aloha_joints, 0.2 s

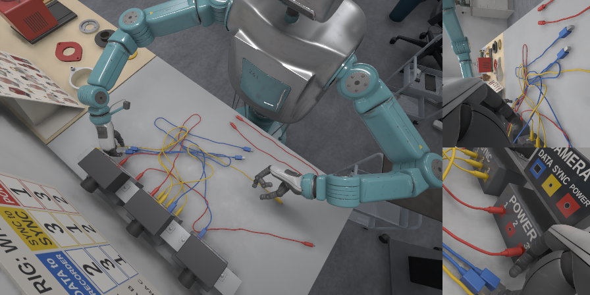R joints 85 47 -80 67 98 -49 -23, 655 -288 38, -5 5 -100, 80 60 -1, 11, tips 15 28 124, 15 65 125, 6 43 74. L joints 51 72 -33 125 105 -54 -86, 484 213 180, 65 -24 -72, 34 94 0, 13, tips 15 -27 124, 15 -66 125, 6 -44 75. Torso joints 195. Base. Camera 659 174 809, -31 -20 -93, -62 78 4
[0.896, 1.254, -0.570, 2.175, 1.841, -0.935, -1.507, 0.14, 0.015, -0.027, 0.124, 0.015, -0.066, 0.125, 0.006, -0.044, 0.075, 1.488, 0.813, -1.394, 1.167, 1.702, -0.854, -0.410, 0.11, 0.015, 0.028, 0.124, 0.015, 0.065, 0.125, 0.006, 0.043, 0.074, 0.195, 0.000, 0.000, 0.000]

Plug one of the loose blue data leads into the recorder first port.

[0.897, 1.254, -0.570, 2.176, 1.840, -0.936, -1.506, 0.14, 0.015, -0.027, 0.124, 0.015, -0.067, 0.125, 0.006, -0.044, 0.074, 1.456, 0.798, -1.388, 1.149, 1.702, -0.826, -0.428, 0.11, 0.015, 0.028, 0.124, 0.015, 0.066, 0.125, 0.006, 0.044, 0.074, 0.195, 0.000, 0.000, 0.000]
